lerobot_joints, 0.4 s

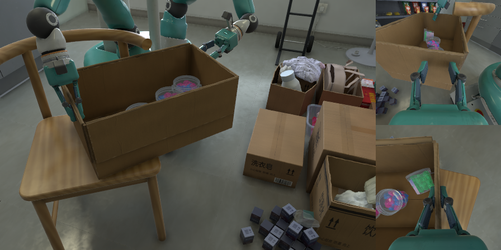R joints 71 4 92 19 44 -54, 275 -678 550, 43 -24 -87, -51 -86 -1, 8. L joints -24 48 96 70 63 50, 413 -201 548, -33 -91 -25, -94 34 0, 48. Torso joints 33. Camera 820 -1068 1010, -37 68 -63, 88 48 0
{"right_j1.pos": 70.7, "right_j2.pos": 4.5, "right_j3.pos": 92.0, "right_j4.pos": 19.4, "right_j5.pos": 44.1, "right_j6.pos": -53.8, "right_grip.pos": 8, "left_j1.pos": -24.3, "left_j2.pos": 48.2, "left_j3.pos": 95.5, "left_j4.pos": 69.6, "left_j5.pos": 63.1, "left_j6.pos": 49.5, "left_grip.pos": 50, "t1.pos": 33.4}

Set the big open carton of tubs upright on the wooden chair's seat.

{"right_j1.pos": 75.5, "right_j2.pos": 8.3, "right_j3.pos": 85.2, "right_j4.pos": 20.6, "right_j5.pos": 48.2, "right_j6.pos": -55.7, "right_grip.pos": 0, "left_j1.pos": -28.9, "left_j2.pos": 50.0, "left_j3.pos": 96.8, "left_j4.pos": 77.2, "left_j5.pos": 59.8, "left_j6.pos": 46.3, "left_grip.pos": 50, "t1.pos": 33.3}
